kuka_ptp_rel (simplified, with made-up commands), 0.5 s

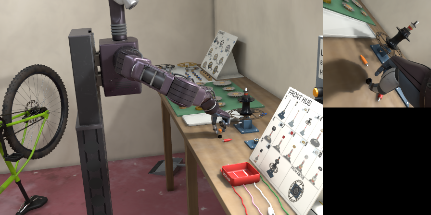R joints 72 63 -101 127 33 -51 62, 428 -155 34, 0 0 -100, 92 39 0, 13, tips 13 21 105, 13 58 106, 5 37 61, -9 34 54, -18 33 49. Torso joints 664. Base. Camera -22 -1746 673, 12 94 -30, 99 -15 -6

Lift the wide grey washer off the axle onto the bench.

PTP_REL {A1 0.91, A2 0.41, A3 0.45, A4 0.68, A5 1.47, A6 -0.62, A7 -0.72}
GRIP(13.1)
SET_little({little_x -0.6, little_y 0.1, little_z 1.0})
